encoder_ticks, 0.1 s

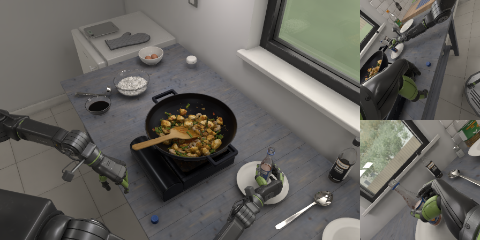R joints 6 42 16 65 -119 -5 -120, 544 -661 101, 99 12 -7, 13 -99 10, 37, tips 18 15 125, 21 68 126, 3 67 126, -12 66 121, -28 59 109. L joints 83 8 -89 107 -102 56 -169, 319 -155 135, -1 0 -100, -1 100 0, 30, tips 15 -16 124, 15 -78 125, 7 -44 74, -10 -40 66, -21 -39 59. Torso joints 460. Camera -163 -491 984, 70 16 -69, 22 -98 -1
2115,2522,2225,2784,693,1992,679,37,18,15,125,21,68,126,3,67,126,-12,66,121,-28,59,109,2998,2144,1039,3264,884,2680,123,30,15,-16,124,15,-78,125,7,-44,74,-10,-40,66,-21,-39,59,460

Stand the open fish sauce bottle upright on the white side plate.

2114,2524,2220,2781,694,1988,682,23,19,62,108,20,42,117,4,51,120,-12,62,120,-27,58,108,2998,2144,1039,3265,884,2680,123,30,15,-15,124,15,-78,125,6,-44,73,-10,-40,66,-21,-39,59,460
